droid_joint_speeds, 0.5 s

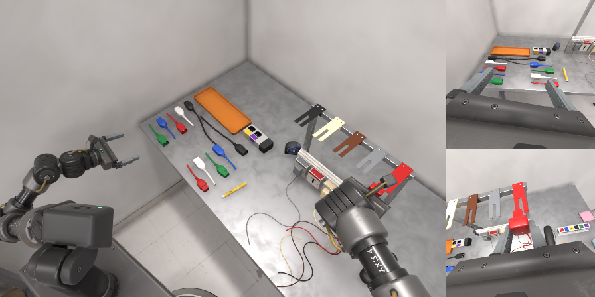R joints 132 41 -117 112 -71 -19 -11, 635 -333 442, 75 -16 -65, -21 -98 0, 34. L joints -37 47 55 140 -50 -16 -112, 403 469 269, 91 -16 -38, -25 -95 -19, 110. Torso joints 780. Camera 128 -306 1191, 42 41 -81, 62 -78 -7

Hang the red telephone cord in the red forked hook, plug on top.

[0.02, 0.03, 0.01, -0.01, -0.01, 0.02, -0.04, 0.78, 0.00, 0.00, 0.00, 0.00, 0.00, 0.00, 0.00, 0.00, 0.000]
